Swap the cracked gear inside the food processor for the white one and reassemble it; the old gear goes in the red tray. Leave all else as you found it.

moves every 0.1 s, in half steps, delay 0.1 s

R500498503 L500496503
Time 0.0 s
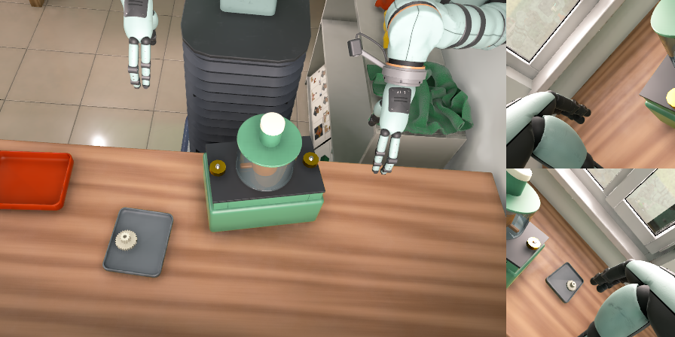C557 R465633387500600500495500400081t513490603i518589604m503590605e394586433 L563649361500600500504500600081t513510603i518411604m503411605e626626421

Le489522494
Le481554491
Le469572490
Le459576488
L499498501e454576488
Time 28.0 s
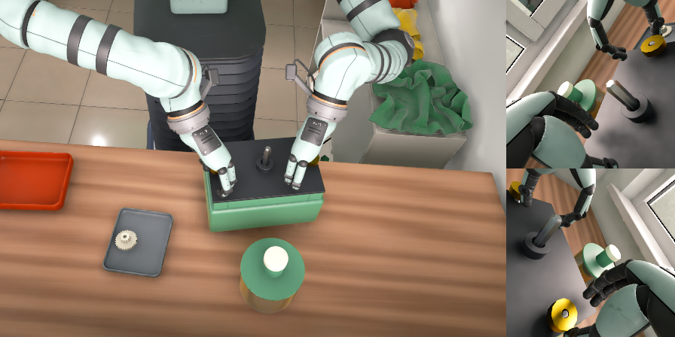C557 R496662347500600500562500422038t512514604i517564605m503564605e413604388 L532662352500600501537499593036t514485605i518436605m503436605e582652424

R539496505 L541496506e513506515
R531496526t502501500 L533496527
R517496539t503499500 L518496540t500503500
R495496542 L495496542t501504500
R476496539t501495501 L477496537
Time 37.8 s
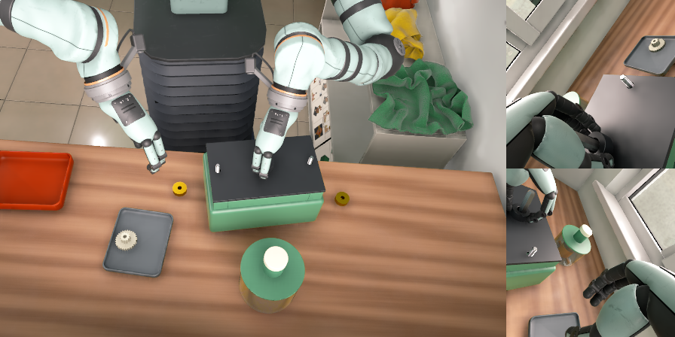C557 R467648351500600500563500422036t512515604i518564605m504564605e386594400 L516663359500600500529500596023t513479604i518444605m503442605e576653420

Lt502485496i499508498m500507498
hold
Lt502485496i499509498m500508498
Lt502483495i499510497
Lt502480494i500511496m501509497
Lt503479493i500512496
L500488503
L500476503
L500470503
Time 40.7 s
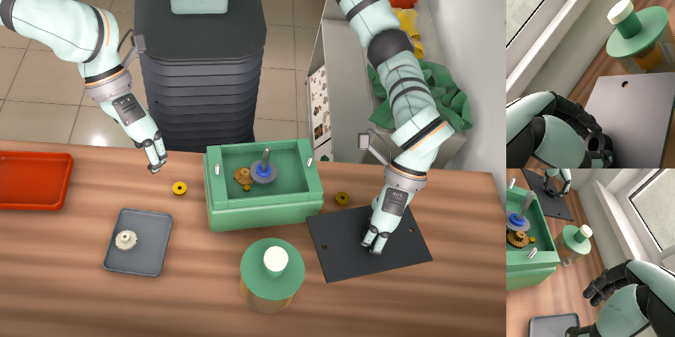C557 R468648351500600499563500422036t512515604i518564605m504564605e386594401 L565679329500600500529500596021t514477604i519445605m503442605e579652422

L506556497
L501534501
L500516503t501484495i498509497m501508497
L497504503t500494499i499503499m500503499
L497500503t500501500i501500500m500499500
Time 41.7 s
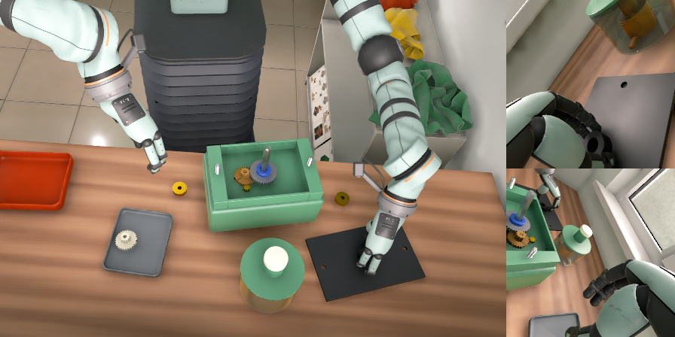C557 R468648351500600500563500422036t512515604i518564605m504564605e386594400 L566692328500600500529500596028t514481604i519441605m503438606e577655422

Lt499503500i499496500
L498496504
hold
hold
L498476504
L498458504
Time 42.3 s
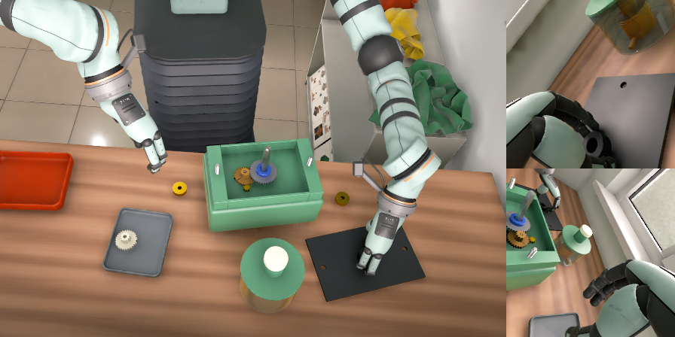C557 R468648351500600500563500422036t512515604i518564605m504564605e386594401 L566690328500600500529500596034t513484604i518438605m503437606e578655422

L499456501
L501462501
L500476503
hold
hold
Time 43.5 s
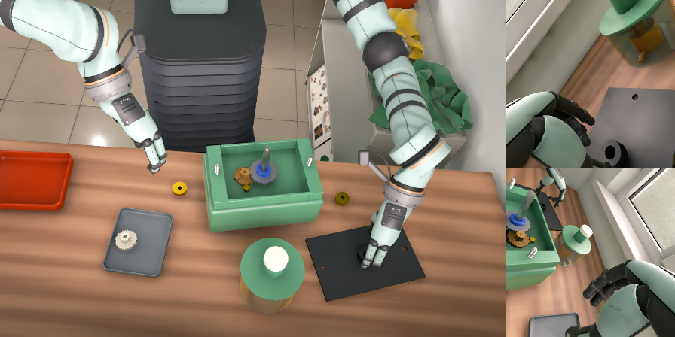C557 R468648351500600499563500422036t512515604i518564605m504564605e386594401 L566683328500600500529500596050t513501605i514417606m504461580e579652421

hold
Lm500500497
hold
Rt500505500i500496500m500495500 L491488508t500492501i500505501
L475474517t500489501i500511501
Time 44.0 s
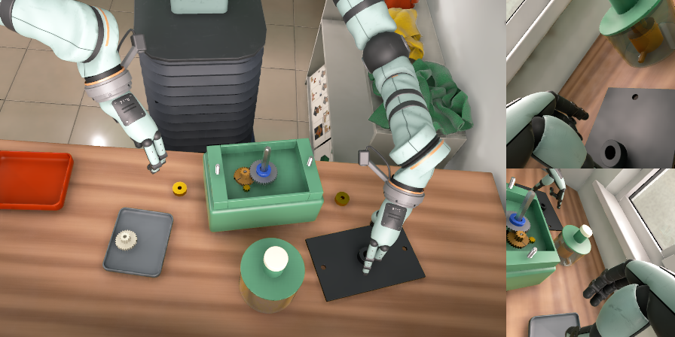C557 R468648351500600500563500422035t512516604i518563605m504563605e386594401 L565682328500600500529500596057t512508604i512414605m505463563e579653422

L458456528t500486501i500512501
Rt501500500i500501500m499500500 L443442538t500489500i500508499
Rt501504499i500498500m500499500 L434434544t500489500i500508499
Rt500501500i500500501m500499500 L430432545t500489500i500510500
Rt500501500m500499500 L430436545t500489500i500512500
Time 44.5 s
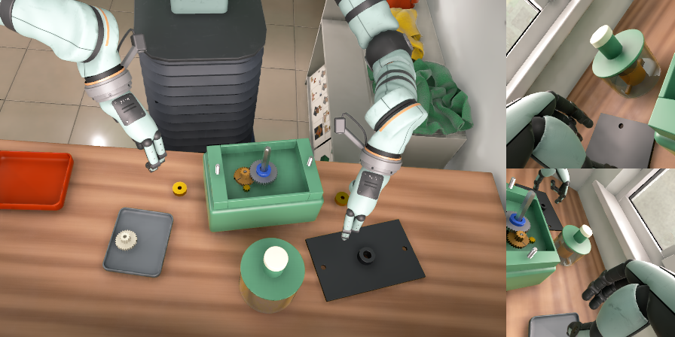C557 R468648351500600500563500422026t513521604i518560605m504559605e386594401 L550668338501600499529501596030t512490605i512431605m505463563e581653423

Rt500506499i500497499m500498499 L427440548t500491500i500512500e488490487
Rt500501500i500498499m499500500 L423444549t500492500i500506500e484490482
Rt500499500i500498500m500500501 L421448550501500501500t500497500i500505500
Rm500500501 L420452551i500501500
R500496503 L421452550t501495499i501508499m500500499
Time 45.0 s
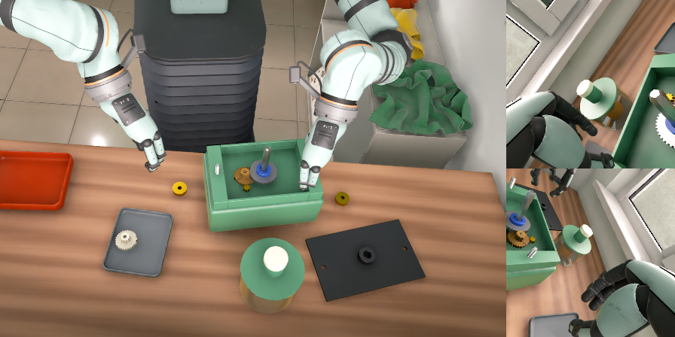C557 R467648351500600500563500422024t513522604i518558605m503558606e386594400 L529654351500600499529501596015t513480605i513442606m505463563e579649419

L430458545t500498500i500502500
L446466536
L468476524
L487488512
Li500499500
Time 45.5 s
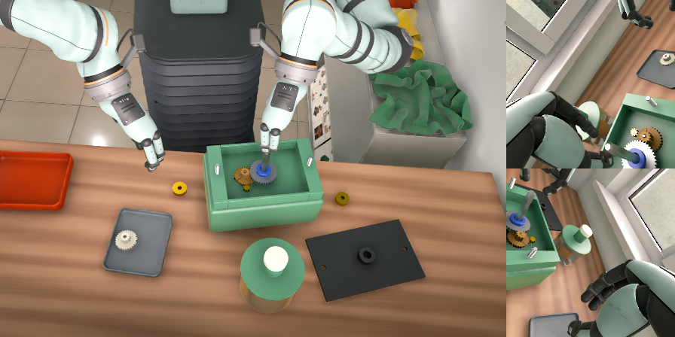C557 R467648351500600500563500422024t513521604i518558605m503558605e386594400 L517647358500600500529500596012t513478605i513444606m505463562e576643414

hold
hold
hold
L498518504e491522505
L497538506t500496500i500503500e491538514
L498536504t500493500i500505500
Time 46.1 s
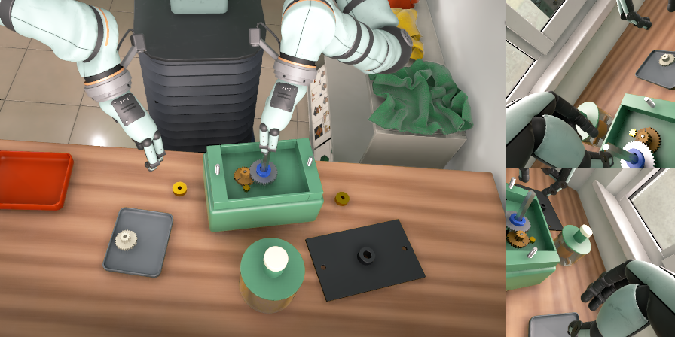C557 R467648351500600499563500422024t513521604i518558605m503558605e386594401 L516650359500600500529500596012t513478605i513443606m505463562e575647416

L501524501i500506500
L501514501t500494500i500506500
L500506503t500494500i501506500
Lt500494500i501503500
L500498503t500495498i501505498
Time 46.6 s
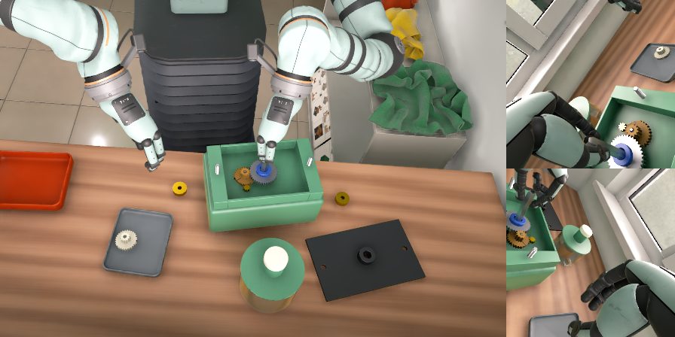C557 R467648351500600500563500422024t513521604i518558605m503558605e386594401 L516655358500600500529500596001t513471605i513450606m505463562e575650418

Lt501491496i501510496m500500498
Lt502488495i502514495m500500497
Li502513495
Lt501487495m500500497
L500490503
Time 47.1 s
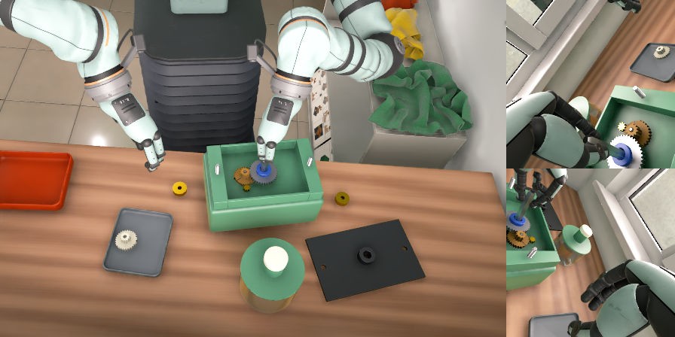C557 R467648351500600500563500422024t513521604i518558605m503558605e386594401 L516656358500600500529500596000t513470605i513451605m505463559e575650418

L500476503m500500497
L500462503
L500454503
R513500505 L514452501t502487496m500500498
R535506509 L537456496e516478499
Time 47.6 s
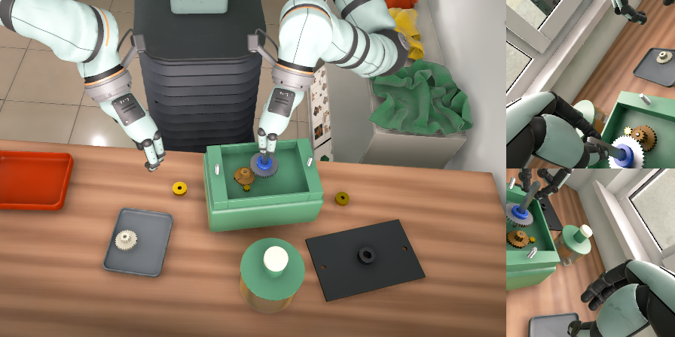C557 R468648351500600499563500422024t513521604i518558605m503558605e387594400 L517648358500600500529500596000t513470604i513451605m505463556e576643415

R563512513 L561466493e525488510
R586518514500500500500 L580476490m500500498e533496519
R596520516 L588484487e534500523
R597520517500502500500 L590486486e532500523
R595522519 L587486488e527498521
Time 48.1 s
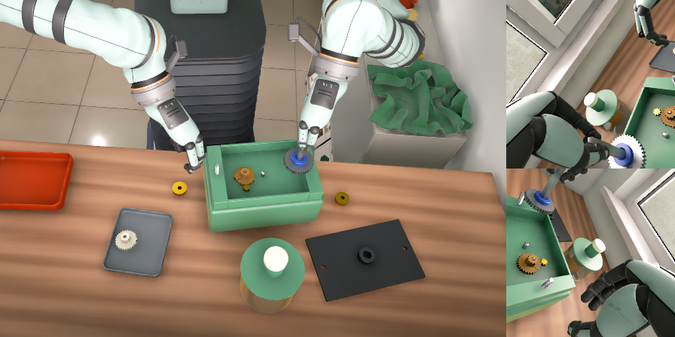C557 R488653354499600500563500422024t513521604i518558605m503558605e405597391 L536642355500600500529500596000t513470605i513451605m505463553e585642420

R593524518 L583486490e523498519
R576526515 L570488491500500497500
R548530511 L550492492
R522522507 L529492496
R506508503
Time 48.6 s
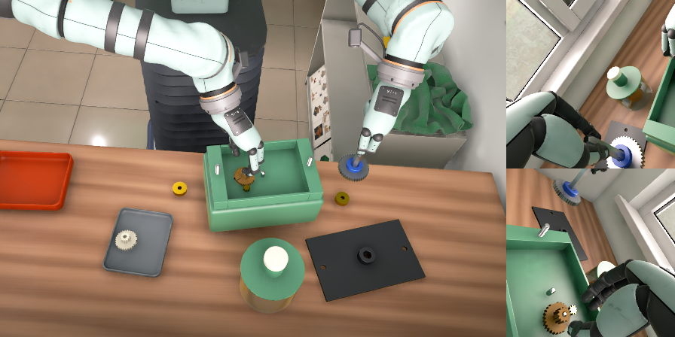C557 R508661357499600500562501422024t513521604i518558605m503558605e422601388 L555640352500600500529500596000t513470605i513451605m505463553e590641424

L497494503
hold
hold
hold
hold
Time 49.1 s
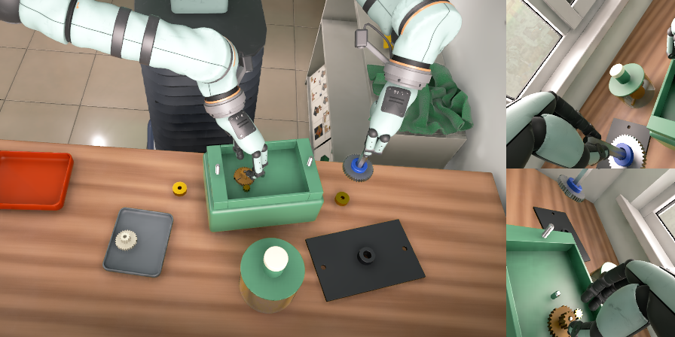C557 R509662357500600500562500422024t513521604i518558605m503558605e422601388 L556640352500600500529500596000t513470605i513451605m505463553e590641424

L496496501
R494496503
L497496503
hold
hold
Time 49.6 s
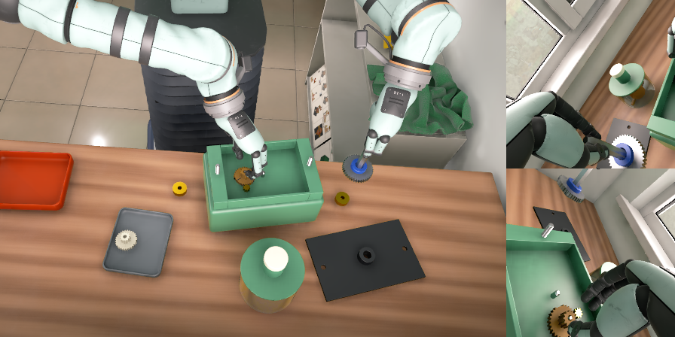C557 R508662357500600500562500422024t513521604i518558605m503558605e421601388 L556640352500600500529500596000t513470605i513451605m505463553e590641424

R499514501
R499530501t500502500i500497500m500497500
R497530503t500504500i500495500m500494500
R497522503i500495500
R497514503t500503501i500494500m500494500
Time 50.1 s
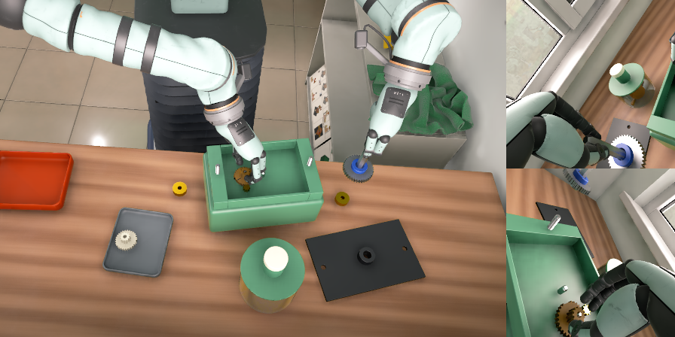C557 R508668357500600500562500422018t513523604i518554605m503554606e422605387 L556640352500600500529499596000t513470605i513451605m505463553e590641424

R499504501t500503501i500494500m500494500
R499500501t500504500i500494500m500494500
R497498503t500506500i500499500m500494500
Rt500503499i500497499m500499499
Rt500507498i500494498m500498498
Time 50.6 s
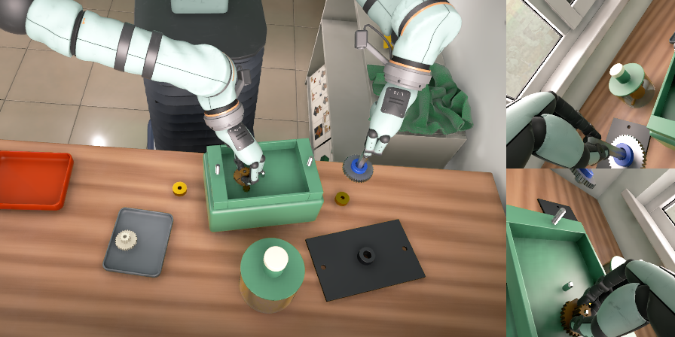C557 R508669357500600500562500422009t513527605i518550606m503548606e422606387 L556640352500600500529500596000t513470605i513451605m505463553e590641424

R497496503
R497484503
R497468503
R497456503
R493450504
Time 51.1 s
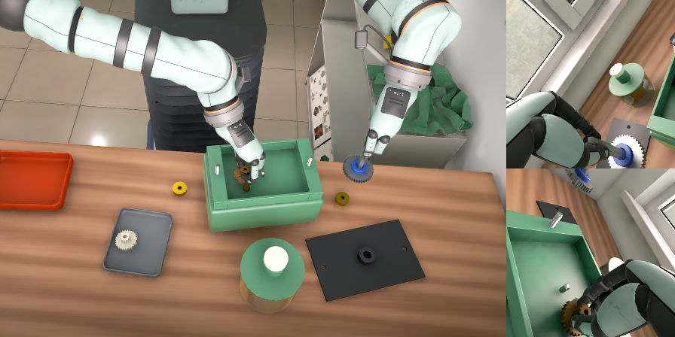C557 R508665357500600500562500422008t513528605i518549606m503548605e422603388 L556640352500600500529500596000t513470605i513451605m505463553e590641424

R469450504501504499500
R442456504501508499500
R419468506500510500500
R405484508500512500500t500507498i499495498m501497499
R399502508500512500500t501508498
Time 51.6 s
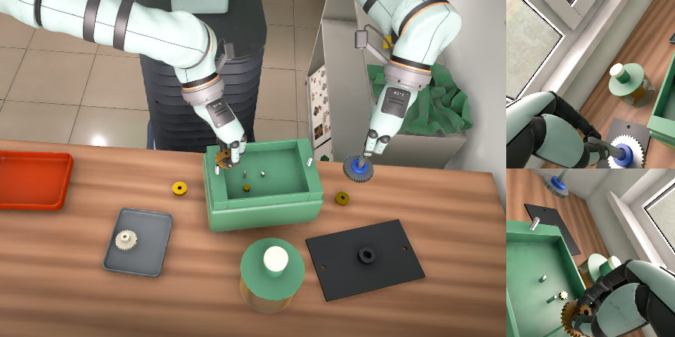C557 R495655358501600500557500418008t513528605i518548606m503548605e406596391 L556640352500600500529500596000t513470605i513451605m505463553e590641424

R399518508501512501500i499494498
R399526508501512501500t501509497
R401526507500512500500
R402526508500512500500
R402526508501512501500
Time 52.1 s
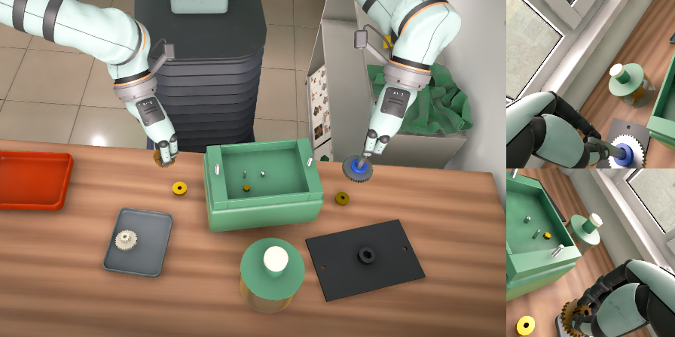C557 R468661359501600500547499412008t513528604i518548606m504548606e384598401 L556640352500600500529500596000t513470605i513451605m505463553e590641424

R402526508501512501500
R402524508501512501500
R402524508501512501500
R405526508500512500500
R405526508500512500500
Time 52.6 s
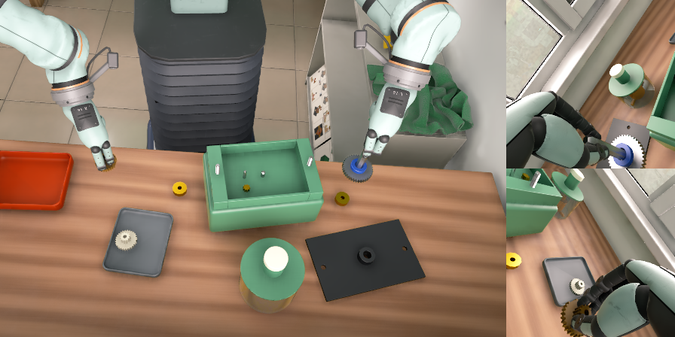C557 R440668361501600500537500407008t513528604i518548606m504548606e366600416 L555640352500600500529500596000t513470605i513451605m505463553e590641424

R403524507500512500500
R403524507500512503500
R405524508500510503500
R406526507500510500500
R412526507500512500500
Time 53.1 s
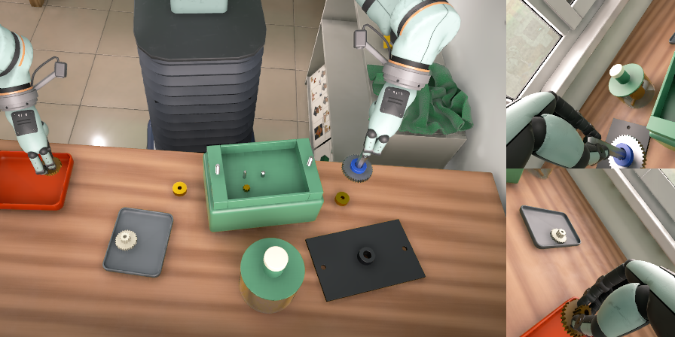C557 R414676363501600500527500404008t513528604i518548606m504548606e357600432 L555640352500600500529500596000t513470605i513451605m505463553e590641424

R433524507
R460522504500506500500
R483514502
hold
R500498503500500503500
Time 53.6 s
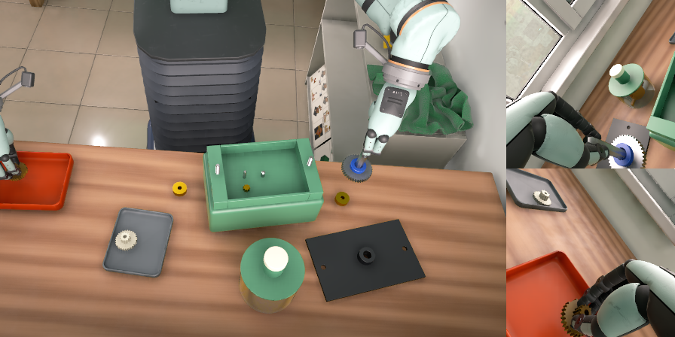C557 R401683363501600500521500402008t513528604i518548606m504548606e355601436 L555640352501600500529499596000t513470605i513451605m505463553e590641424

hold
hold
hold
R501496501t501508498m500496498
R510500499
R524510497499500499500
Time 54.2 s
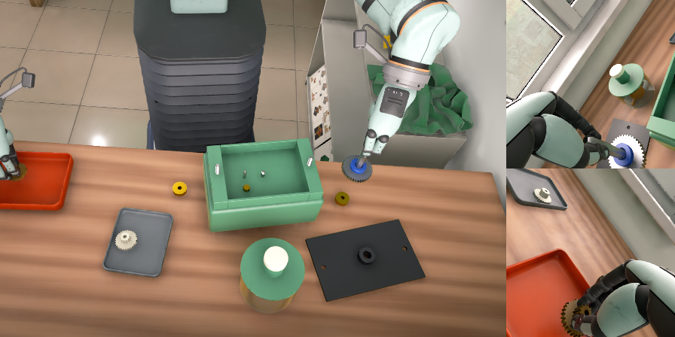C557 R401683363500600500521500402008t513528604i518548606m504548605e355601435 L555640352501600500529499596000t513470605i513451605m505463553e590641424

R524522497
R513530499
R504528502
R500518503
R500508503500500500500t500504499i500497499m500498499
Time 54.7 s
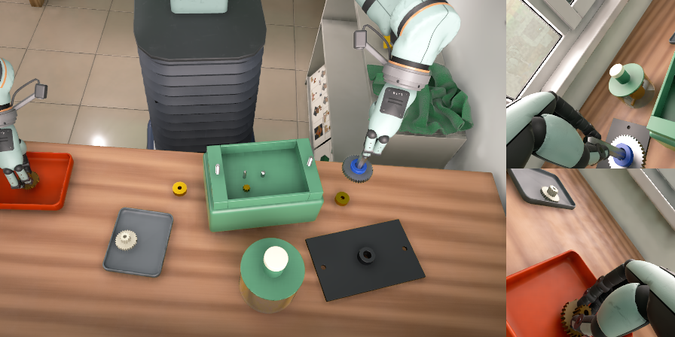C557 R405690362501600500521500402008t513527605i518548606m504548605e356605430 L555640352501600500529499596000t513470605i513451605m505463553e590641424

R500502503t500501500i500499500m500499500
R501500501t500499500i500501500m500501500
Rt500499500i500502500m500502500
Rt500498500i500503500m500503500
Rt500497500i500503500m500503500
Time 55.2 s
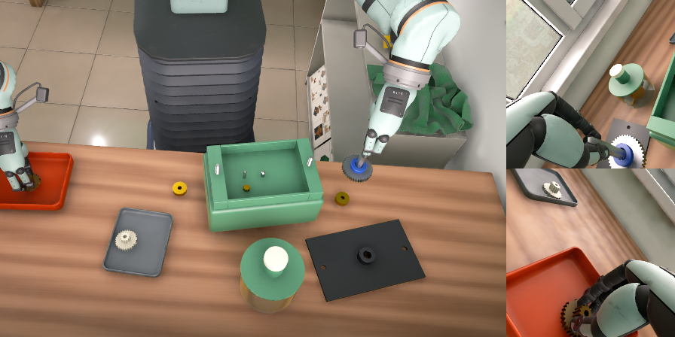C557 R405691362501600500521500402011t513526605i518550606m503549605e356606430 L555640352501600500529500596000t513470605i513451605m505463553e590641424

Rt500492500i500510500m500509500
R500488503t500491500i500511500
R500466503t500492499i500510499
R513452496t500500499i500502500m500502500
R539456481t500503500i500498500
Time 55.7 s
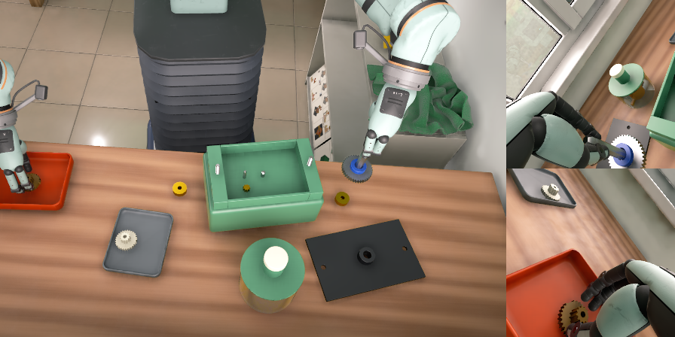C557 R405686362501600500521500402030t513517604i518561605m503558605e356603431 L555640352501600500529499596000t513470605i513451605m505463553e590641424

R565470465e529498446
R581482456e545506424
R590490450e552516420
R592492449e555524423
R590492453e564518425
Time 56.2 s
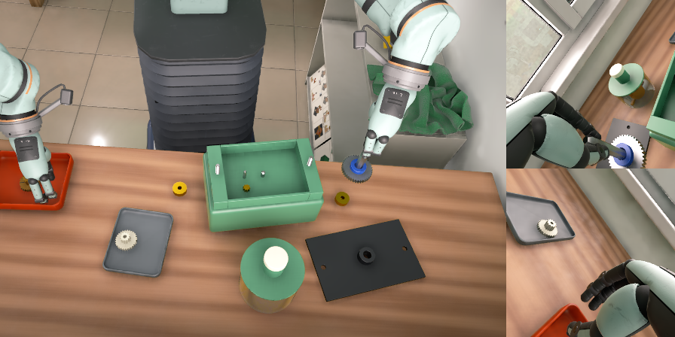C557 R425681351501600501521501402026t513520605i518558605m503558605e368605413 L555639351501600500529500596000t513470605i513451605m505463553e590640424

R590494453499498501500e568518430
R590488450
R589494452
R577498457
R557508470
